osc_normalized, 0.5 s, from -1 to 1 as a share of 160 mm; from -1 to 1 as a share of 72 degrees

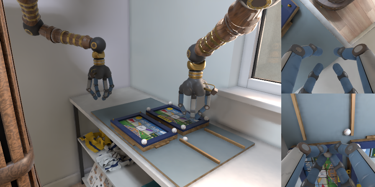R 638 -158 110, 2 -1 -100, -62 78 -2, 15, tips 0 -17 179, 16 0 178, -1 18 179, -18 0 178. L 393 299 125, 0 0 -100, -100 0 0, 44, tips 0 32 179, 32 0 179, 0 -32 179, -31 0 178. Base. Camera -49 -713 488, 55 78 -31, 82 -58 0

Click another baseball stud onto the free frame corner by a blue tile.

[-0.240, 0.769, 0.032, 0.005, 0.000, -0.057, 1.00, 0.000, 0.000, 0.000, 0.000, 0.000, 0.000, 0.000, 0.000, 0.000, 0.000, 0.000, 0.000, -0.004, 0.000, -0.001, 0.000, 0.000, 0.000, 0.54, 0.000, 0.000, 0.000, 0.000, 0.000, 0.000, 0.000, 0.000, 0.000, 0.000, 0.000, 0.000, 0.000, 0.000, 0.000]
